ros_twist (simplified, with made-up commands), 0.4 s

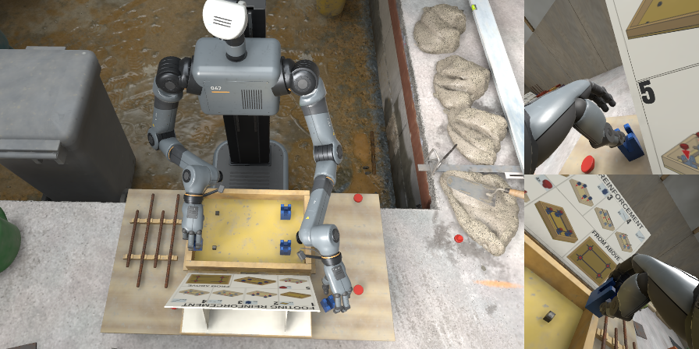R 571 -132 324, 39 -14 -91, 92 5 38, 36, tips 16 19 124, 26 71 125, 6 71 125, -13 42 57. L 748 322 286, 39 -1 -92, -82 -46 -34, 53, tips 17 -12 124, 27 -81 125, 6 -81 125, -13 -40 67. Base. Camera 966 120 1609, -45 -2 -89, -3 100 -1

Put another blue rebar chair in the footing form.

right_twist: {linear: {x: -0.039, y: 0.107, z: -0.051}, angular: {x: 0.01, y: 0.01, z: -0.02}}
right_gripper: {position: 0.020}
right_thumb: {thumb_x: 0.003, thumb_y: 0.002, thumb_z: -0.002}
right_index: {index_x: 0.000, index_y: 0.000, index_z: 0.000}
right_middle: {middle_x: 0.000, middle_y: 0.000, middle_z: 0.000}
right_ring: {ring_x: 0.000, ring_y: 0.000, ring_z: 0.000}
left_twist: {linear: {x: 0.000, y: 0.000, z: 0.000}, angular: {x: 0.00, y: 0.00, z: 0.00}}
left_gripper: {position: 0.053}
left_thumb: {thumb_x: 0.000, thumb_y: 0.000, thumb_z: 0.000}
left_index: {index_x: 0.000, index_y: 0.000, index_z: 0.000}
left_middle: {middle_x: 0.000, middle_y: 0.000, middle_z: 0.000}
left_ring: {ring_x: 0.000, ring_y: 0.000, ring_z: 0.000}
cmd_vel: {linear: {x: 0.000, y: 0.000}, angular: {z: 0.000}}
